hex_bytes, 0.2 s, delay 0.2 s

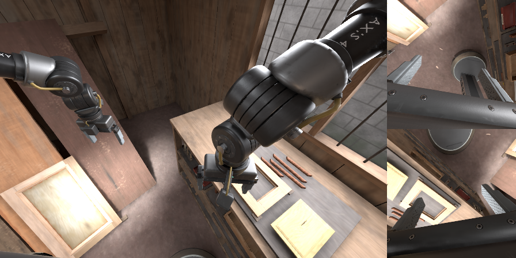R 80 398 174, 0 100 0, -100 0 8, 110. L -355 459 395, 0 100 0, 100 0 -8, 110. Base. Camera 758, 0 70 71, 100 0 0

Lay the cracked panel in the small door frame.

8008008008008008000008048017FC8008008000008CB7F66B1
